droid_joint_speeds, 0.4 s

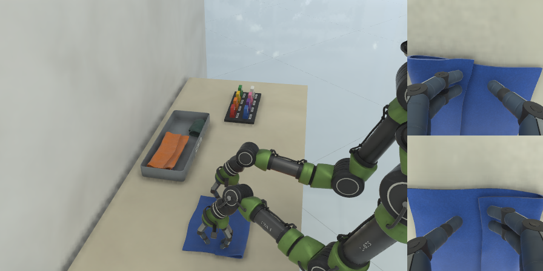R joints -3 14 85 12 -58 163, 627 -177 39, 3 1 -100, -95 -30 -3, 35, tips 0 -27 145, 12 25 147, -12 26 146. L joints -25 14 84 -27 -66 -138, 587 35 38, 3 1 -100, 97 23 3, 35, tips 0 27 146, 12 -26 147, -12 -26 146. Torso joints 658. Base. Camera 219 858 1080, 36 -75 -55, -91 -41 -4

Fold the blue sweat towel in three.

[-0.03, 0.40, -0.54, -0.08, 0.02, 0.07, 0.72, 0.000, 0.000, 0.000, 0.000, 0.000, 0.000, 0.000, 0.000, 0.000, 0.15, 0.34, -0.45, 0.18, 0.08, -0.19, 0.72, 0.000, 0.000, 0.000, 0.000, 0.000, 0.000, 0.000, 0.000, 0.000, 0.000, 0.000, 0.000, 0.000]
